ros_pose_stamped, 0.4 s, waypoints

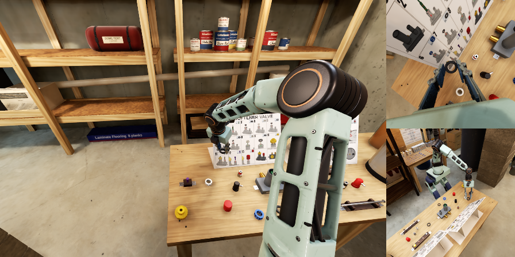R 605 -76 164, 32 -29 -90, -68 -74 -1, 36. Base. Camera 8 128 697, 83 -7 -56, -8 -100 0
pose: {position: {x: 0.6047, y: -0.0765, z: 0.1644}, orientation: {x: 0.908, y: -0.355, z: 0.207, w: 0.077}}
gripper: {position: 0.0358}
base: {forward: 0.0000, left: 0.0000, turn_left: 0.000}

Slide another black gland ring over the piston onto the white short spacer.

pose: {position: {x: 0.5253, y: -0.2013, z: 0.1846}, orientation: {x: 0.851, y: -0.474, z: 0.197, w: 0.112}}
gripper: {position: 0.0003}
base: {forward: -0.0002, left: 0.0001, turn_left: 0.000}
